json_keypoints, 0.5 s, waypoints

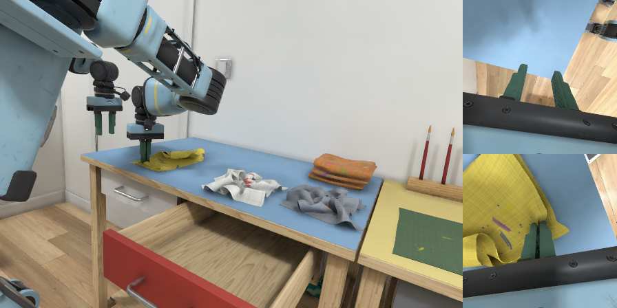R 452 30 795, 0 0 -100, -91 41 0, 2. L 434 213 864, 0 0 -100, -100 -1 0, 40. Base. Camera -199 -667 1058, 85 47 -23, 50 -86 9
{"right": {"points": [451.5, 30.0, 914.9, 462.3, 25.3, 795.0, 441.9, 34.5, 794.9]}, "left": {"points": [434.7, 213.9, 984.5, 404.6, 212.9, 864.6, 464.2, 213.7, 864.4]}, "base": [0.0, 0.0, 0.000]}

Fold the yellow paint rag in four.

{"right": {"points": [451.0, 28.2, 923.9, 460.2, 24.2, 803.9, 442.0, 32.4, 803.9]}, "left": {"points": [435.0, 213.8, 984.4, 404.9, 212.8, 864.5, 464.5, 213.6, 864.4]}, "base": [0.1, -0.1, 0.000]}
